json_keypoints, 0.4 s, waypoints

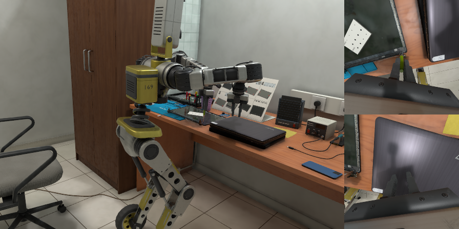R 458 -143 856, 4 4 -100, 62 -79 0, 26. L 364 29 860, -1 3 -100, -29 -96 -2, 10. Base. Camera -671 -1324 1320, 49 82 -29, 86 -50 4
{"right": {"points": [453.4, -147.5, 976.0, 444.1, -124.8, 856.3, 472.6, -161.1, 856.1]}, "left": {"points": [365.0, 25.2, 979.5, 359.5, 14.1, 859.2, 368.3, 43.0, 859.9]}, "base": [0.0, 0.0, 0.000]}

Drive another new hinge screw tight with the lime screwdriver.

{"right": {"points": [453.9, -147.5, 976.1, 444.1, -125.1, 856.4, 472.7, -161.3, 856.2]}, "left": {"points": [364.2, 24.7, 976.5, 354.0, 24.2, 856.5, 373.2, 30.7, 856.6]}, "base": [-0.1, 0.0, 0.000]}
